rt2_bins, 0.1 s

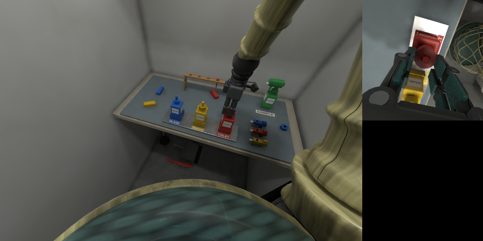R 537 -343 175, 0 0 -100, -82 57 0, 36. Camera 126 -18 644, 63 -14 -76, -22 -97 0

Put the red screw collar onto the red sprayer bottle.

0 128 128 125 130 128 128 254
